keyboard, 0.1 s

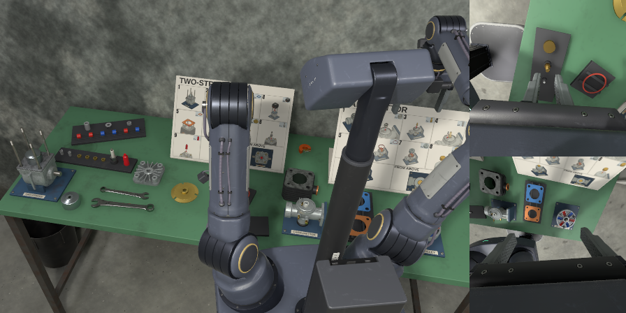R 503 709 967, 0 100 0, 100 0 10, 110. L 15 1041 896, 1 100 0, -9 0 100, 24. Base. Camera 1137, 1 68 73, 100 -2 0

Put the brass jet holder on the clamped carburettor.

L> f11 w1
